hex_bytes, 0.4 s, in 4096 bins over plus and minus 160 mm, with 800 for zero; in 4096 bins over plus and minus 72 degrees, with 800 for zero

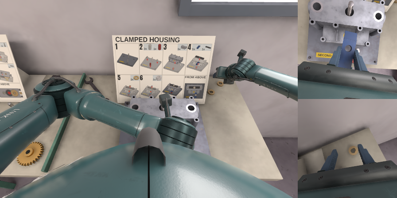R 368 507 540, 12 77 63, 98 0 -19, 58. L 54 419 187, 5 90 43, 99 0 -13, 34. Base. Head 0 52. Camera 1420, 0 79 62, 100 0 0

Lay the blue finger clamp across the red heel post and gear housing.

8008008008008008007867759698718447F5780FFF800800800800800
